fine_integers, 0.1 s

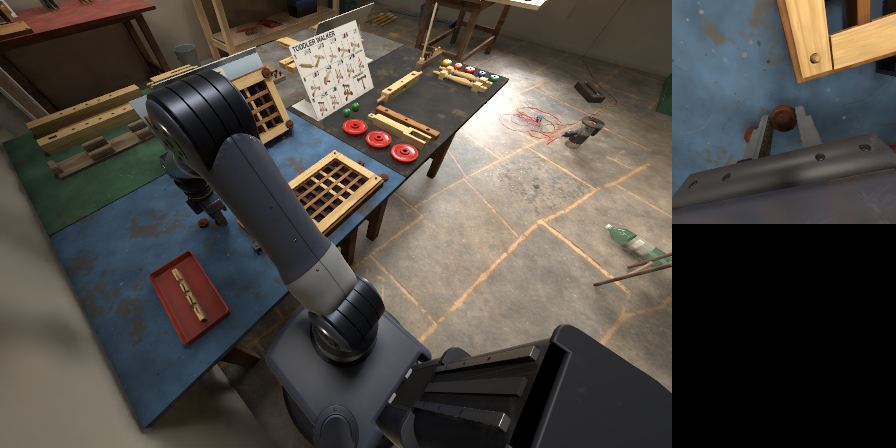R 553 35 52, 0 0 -100, -100 -3 0, 33. Base. Head -46 56. Camera -9 102 664, 39 -41 -83, -72 -69 0
55347,3494,5216,-22485,21908,-4,3273,0,0,0,-8094,9706

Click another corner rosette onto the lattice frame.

54272,2170,8440,-22497,21923,27,1973,0,-1,2,-8101,9706
